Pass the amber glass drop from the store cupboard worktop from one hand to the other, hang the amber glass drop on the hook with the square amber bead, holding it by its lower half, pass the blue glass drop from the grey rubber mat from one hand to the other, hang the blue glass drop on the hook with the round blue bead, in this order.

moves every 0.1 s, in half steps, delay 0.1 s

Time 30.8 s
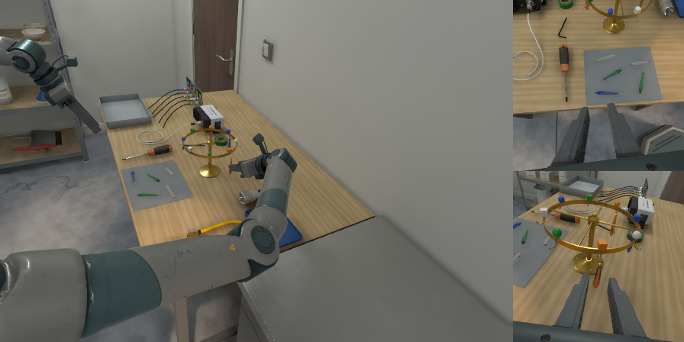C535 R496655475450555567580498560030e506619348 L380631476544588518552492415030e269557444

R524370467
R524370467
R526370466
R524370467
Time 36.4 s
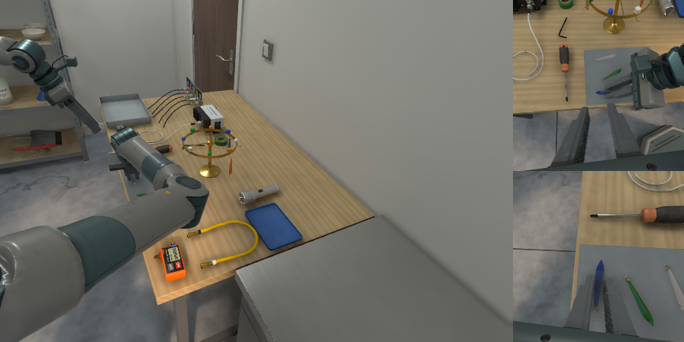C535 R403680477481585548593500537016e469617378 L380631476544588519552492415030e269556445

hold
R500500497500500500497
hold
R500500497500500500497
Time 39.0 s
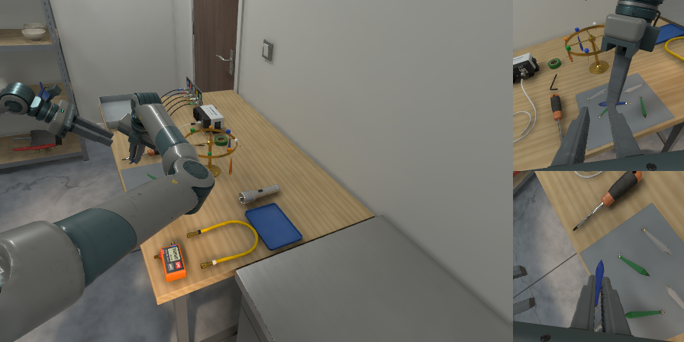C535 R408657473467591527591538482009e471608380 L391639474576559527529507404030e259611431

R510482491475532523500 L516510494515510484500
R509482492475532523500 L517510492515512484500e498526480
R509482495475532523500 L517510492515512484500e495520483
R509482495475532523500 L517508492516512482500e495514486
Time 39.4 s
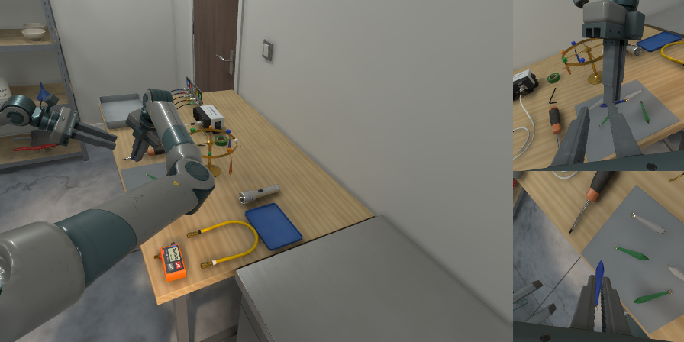C535 R410654472458589520577546456009e471608380 L395642473584547527523514404030e259618427

R509482495476532524500 L515508492516510482500e495508488
R509482492476532524500 L516510491515510484500e497502494
R510480493476532524500 L517508489515512484500e498490504
R510480493475532523500 L517510489515512484500e501476516
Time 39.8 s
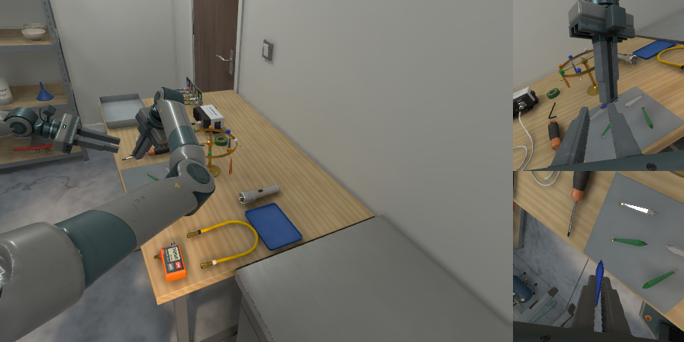C535 R412651471449584516560548436009e471609380 L398644472590536525518521404030e258620424

R509480495475532523500 L517510489514512482500
R509480495475530523500 L517510489514510482500
R509478495478530523500 L517508492515510484500
R510480496478532523500 L522508494512508486500
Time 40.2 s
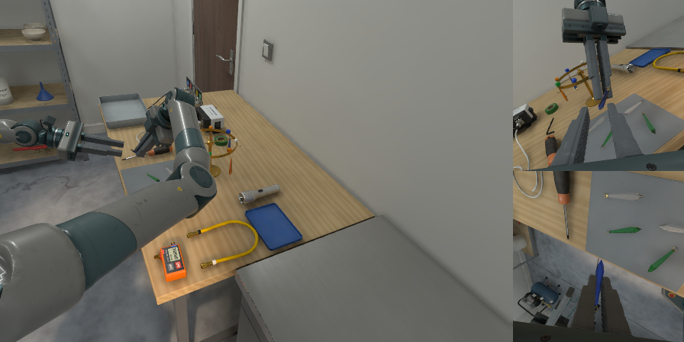C535 R413648471440579514540544419009e472610379 L401646471595524521514527405030e258615428

R509480498478530523500 L520506498510506491500
R507484496478528520500 L523506495507504493500
R504484496482522516500 L523504495504504496500
R504488496488516511500 L520502495
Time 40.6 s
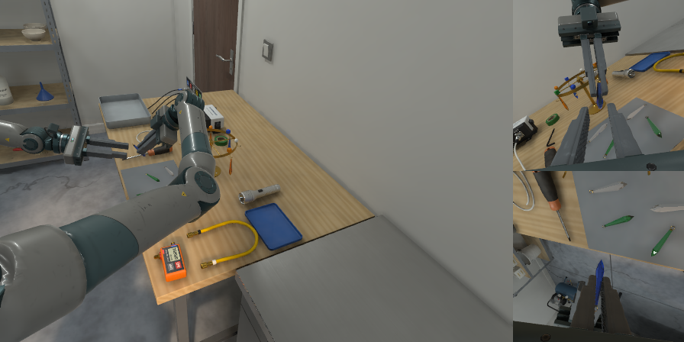C535 R415645471433573515519536409009e474611378 L405648471597518519512532406030e262606436

L516498496
R502496496498504504500
hold
hold
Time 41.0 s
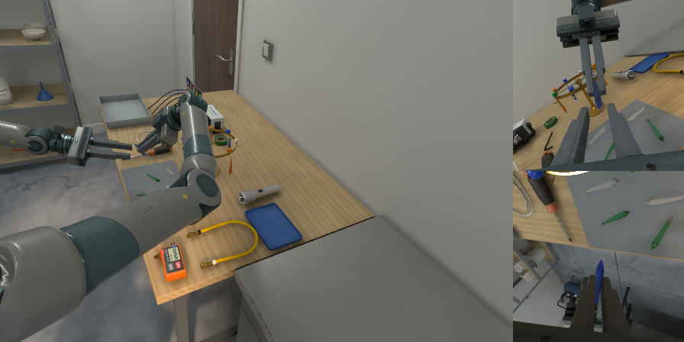C535 R415645471431571516512533406009e475612377 L407648471597517518512533406030e264609438

R500496497500500500500
hold
hold
hold
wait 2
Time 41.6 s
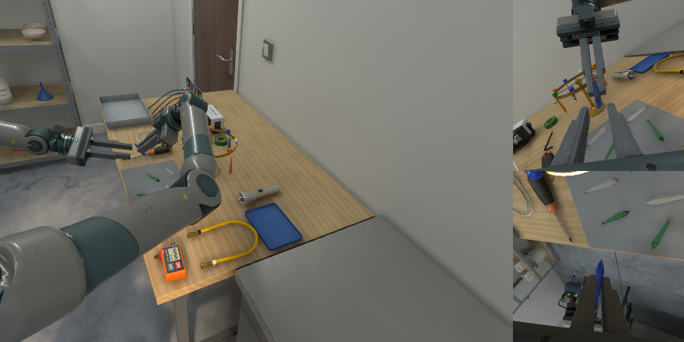C535 R415644471431570516512533406009e475612377 L407648471597517518512533406030e264609438

L502496493
hold
hold
L500498494
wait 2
L507498496
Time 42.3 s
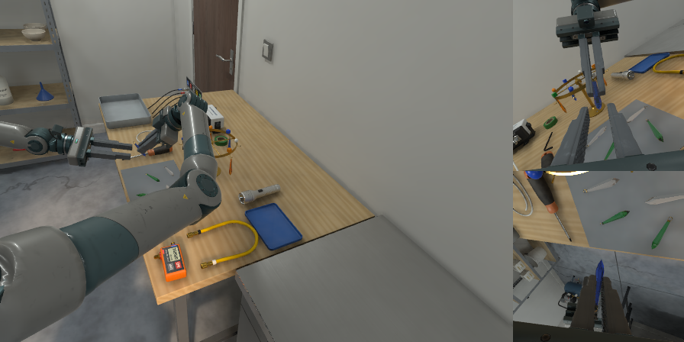C535 R415644471431570516512533406009e475612377 L407648471597517518512533406030e264610437

L517500498501498501500
L531502501500496503500
L541504503
L544506503500496503500
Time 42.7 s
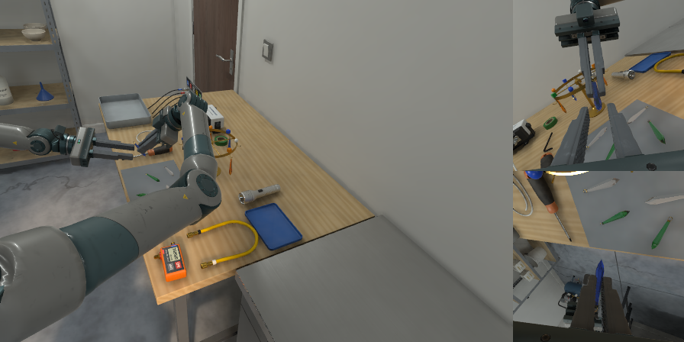C535 R415644471431570516512533406009e475612377 L410649472597518519512533406030e265616435

L539504505500498503497
L530504503499498501496
L520500501500500500497
hold
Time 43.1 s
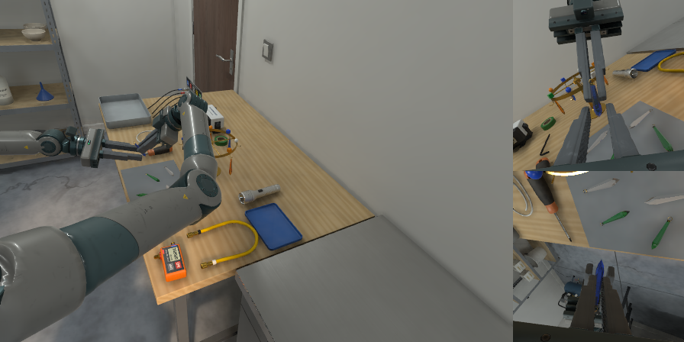C535 R415644471431571516512533406009e475612377 L416650473596519520513533406026e271631432

L504498496500500500497
hold
hold
hold
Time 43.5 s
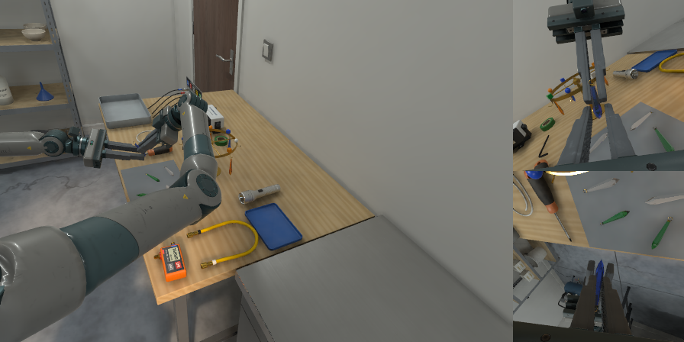C535 R415644471431571516512533406009e475612377 L418650473596519520513532406021e273632432

L500498497500500500497
L500498497500500500496
L500496497500500500497
hold
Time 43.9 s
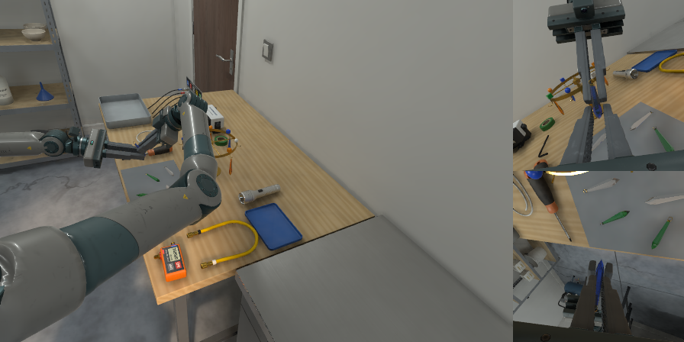C535 R415644471431570516512533406009e475612377 L418650473596519520513532406017e273632432

L500496494503500500497
hold
hold
L502498496500500500500
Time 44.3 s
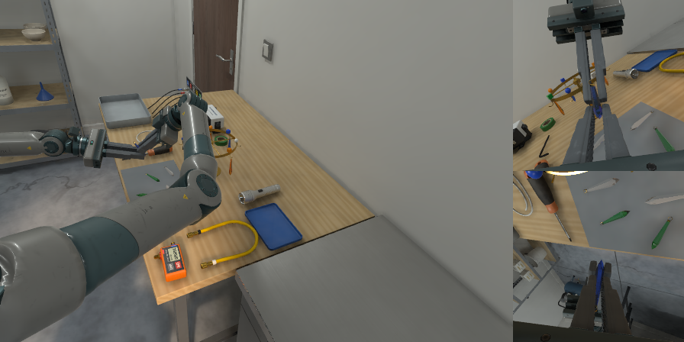C535 R415644471431570516512533406009e475612377 L418650473596519520513533406013e273632432

hold
hold
hold
R499498496500500500521
hold
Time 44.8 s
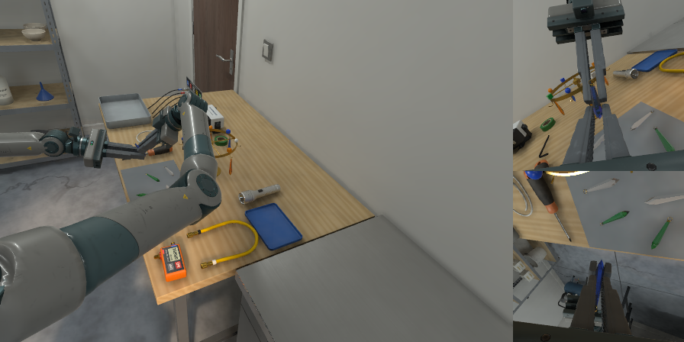C535 R415645471431571516512533406009e475612377 L418650473596519520513533406013e273633432

hold
hold
R504494496
R509488495
R519478491501500499500
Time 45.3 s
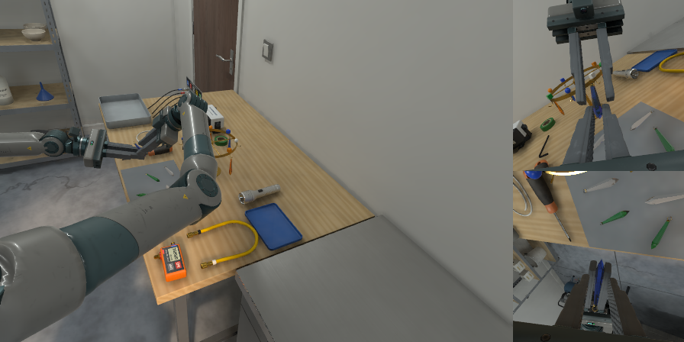C535 R415644471431571515512533406030e475612377 L418650473596519520513533406013e273633432

R533466486503502497500 L503498500499500501500
R549456477505504493500 L510498508496498504500
R564450463505506487500 L518500519490498509500
R573452450508510479500 L528502531482496513500
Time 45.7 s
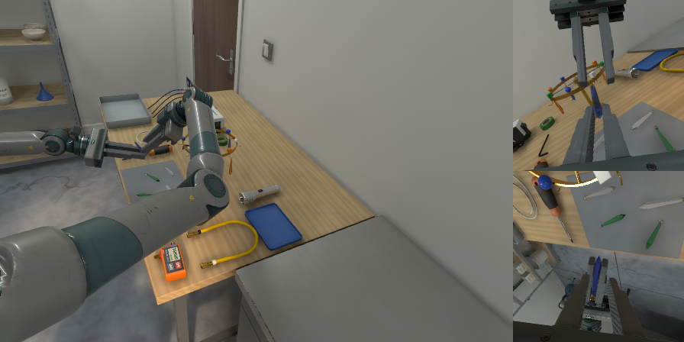C535 R421639468433572518512534407030e480611375 L419650474596520520513531406013e273633432

R579454439510514472500 L539506546476496519500
R583458430514516468500e586486438 L547508555472496523500
R583460427514518465500 L552508563469496525500
R578464429513516467500 L551510562469494525500
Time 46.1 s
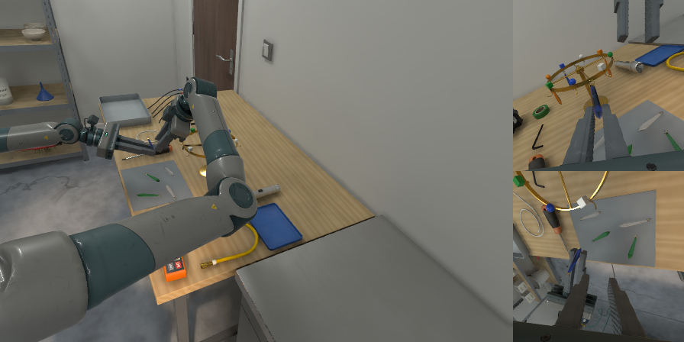C535 R435631459448580528510539408030e495607366 L425652483592533518512519403013e282636438

R570466437510514469500 L548514556471494524500
R555472447508512476500 L543522544476496519500
R539480462506508483500 L538530533484498515500
R524486476503504489500 L534536520491498508500
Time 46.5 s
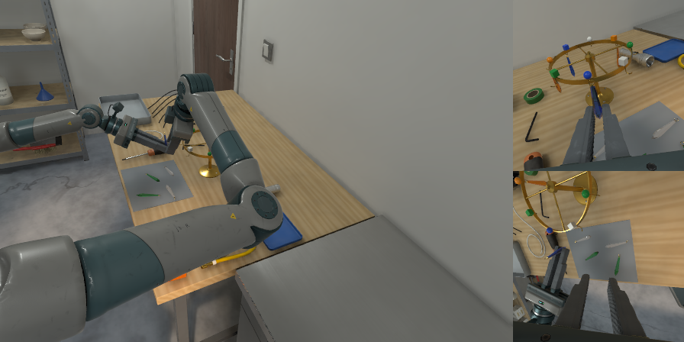C535 R447626449465586538509543410030e506604356 L434655492587548513513504401013e297636447

L528536510
L520532504
R500498497500500500500 L513522502
L507514499
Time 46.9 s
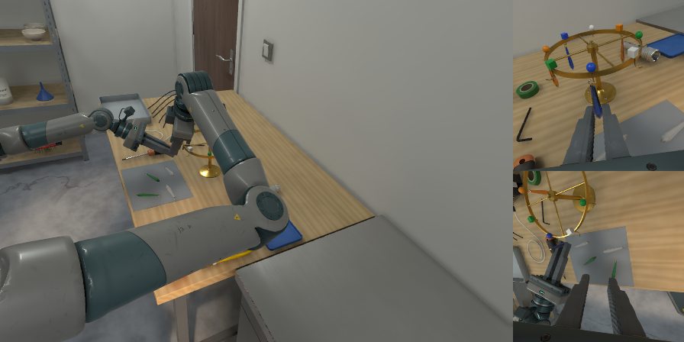C535 R449625447469587539509544411030e509602353 L438662495586550512514501401013e305639448

hold
hold
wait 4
L501496499
hold
